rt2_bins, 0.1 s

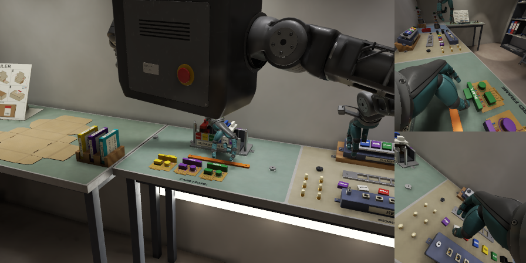R 424 -327 173, 0 0 -100, 94 35 0, 36, tips 15 21 124, 24 72 125, 6 73 125, -10 40 66. L 353 113 44, -52 -13 -84, -23 97 0, 35, tips 15 -12 125, 15 -81 126, 7 -44 74, -10 -40 66. Base. Camera -686 -541 650, 74 55 -38, 60 -80 0

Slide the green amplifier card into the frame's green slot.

0 128 128 128 128 128 128 159 128 128 128 128 128 128 128 128 128 128 128 128 124 127 121 129 129 129 179 128 126 128 128 130 128 128 128 128 128 128 128 128 128 128
